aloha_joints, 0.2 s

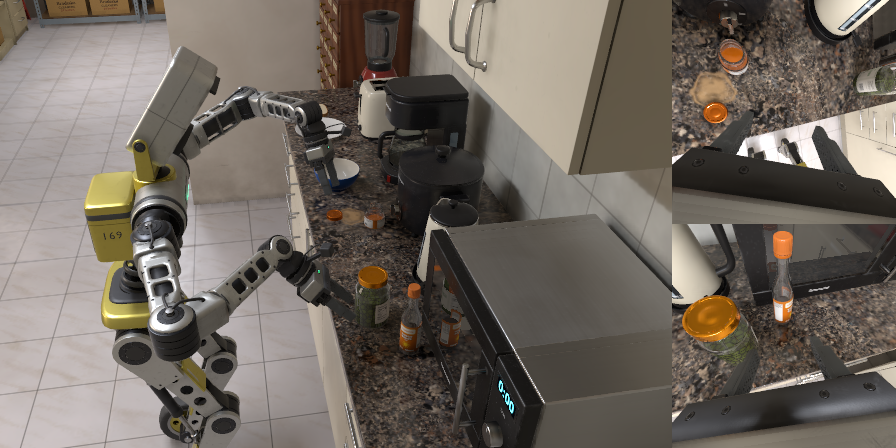R joints 98 83 -95 133 -135 73 59, 458 -353 122, 73 -21 -65, -11 -98 19, 71. L joints 105 39 -87 98 -79 76 41, 492 88 175, 24 -34 -91, -37 -90 24, 82. Torso joints 402. Camera 252 -1388 1042, 14 82 -55, 99 -17 0
[1.826, 0.686, -1.521, 1.709, -1.383, 1.319, 0.708, 0.75, 1.703, 1.454, -1.663, 2.322, -2.350, 1.265, 1.022, 0.65, 0.402]

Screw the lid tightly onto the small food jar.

[1.816, 0.683, -1.594, 1.633, -1.374, 1.391, 0.939, 0.71, 1.859, 1.297, -1.697, 2.409, -2.218, 1.657, 1.142, 0.67, 0.403]
